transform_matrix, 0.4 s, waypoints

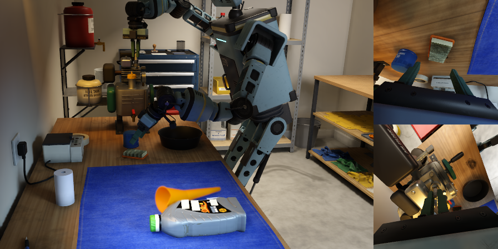R 566 7 1136, 0 0 -100, -93 36 0, 10. L 591 421 858, 50 -26 -82, 45 89 0, 75. Base. Camera 685 1890 1353, -19 -94 -29, -98 19 2
right matrix: -0.359 -0.934 0.002 0.566 -0.934 0.359 0.001 0.007 -0.002 -0.002 -1.000 1.136; gripper: 0.010
left matrix: -0.737 0.451 0.504 0.591 0.371 0.892 -0.257 0.421 -0.566 -0.002 -0.825 0.858; gripper: 0.075
base: 0.000 0.000 0.000

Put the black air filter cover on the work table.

right matrix: -0.370 -0.929 0.004 0.567 -0.929 0.370 0.002 0.006 -0.003 -0.003 -1.000 1.137; gripper: 0.026
left matrix: -0.737 0.451 0.503 0.591 0.371 0.892 -0.257 0.421 -0.565 -0.003 -0.825 0.858
